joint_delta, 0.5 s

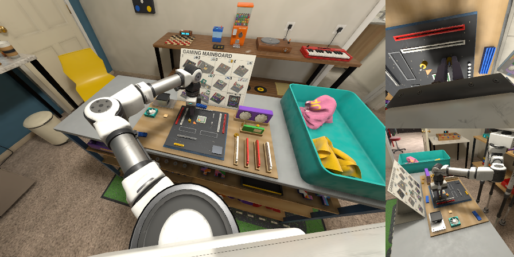R joints -41 96 92 95 84 88 51, 772 -66 868, 0 0 -100, 96 -27 0, 12. Torso joints 583. Base. Camera 246 -9 1369, 63 -7 -77, -11 -99 0

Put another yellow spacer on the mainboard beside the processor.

R500501498500499501500515 B500500500
